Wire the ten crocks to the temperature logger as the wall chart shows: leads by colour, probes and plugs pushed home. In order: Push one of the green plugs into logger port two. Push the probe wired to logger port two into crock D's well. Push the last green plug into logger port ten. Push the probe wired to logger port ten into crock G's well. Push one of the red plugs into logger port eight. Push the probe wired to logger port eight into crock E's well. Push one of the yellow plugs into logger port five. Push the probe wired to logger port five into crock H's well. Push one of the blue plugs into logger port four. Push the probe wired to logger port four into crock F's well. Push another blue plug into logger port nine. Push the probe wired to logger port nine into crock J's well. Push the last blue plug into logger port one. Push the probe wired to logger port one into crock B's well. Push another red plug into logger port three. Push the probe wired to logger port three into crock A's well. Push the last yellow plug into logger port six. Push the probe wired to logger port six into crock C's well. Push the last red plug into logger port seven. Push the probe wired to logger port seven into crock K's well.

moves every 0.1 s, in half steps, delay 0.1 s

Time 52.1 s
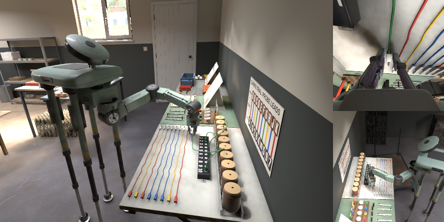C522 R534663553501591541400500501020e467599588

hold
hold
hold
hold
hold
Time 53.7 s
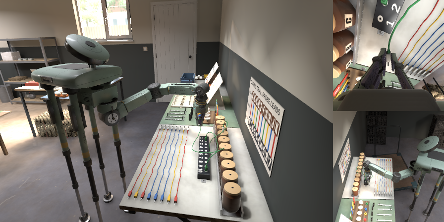C522 R547637540497599511404500473011e472594579

R545428455471478490500e514484467
R544430453472478488500
R543430450471480486500
R541432445470480485500
R539438444470482485500
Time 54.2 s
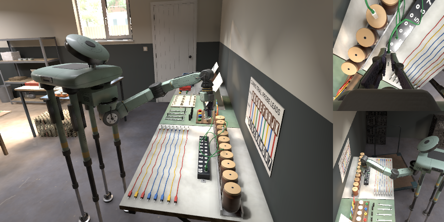C522 R558619528507599486410500457011e475591571

R536444442471482483500e502490487
R531448437471482481500e499492497
R529450434471484481500e499498502
R527456429470486480500e498506508
R523464424471484478500
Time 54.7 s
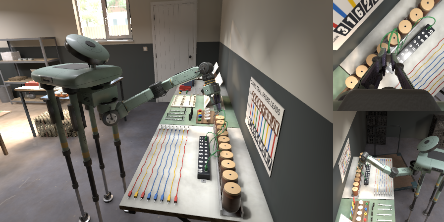C522 R567604511526589463418500443011e476588567

R515472420471486477500
R511478416471488477500
R506488409471488477500e498524521
R498498405471488477500e499524520
R490510401472490475500e499528520
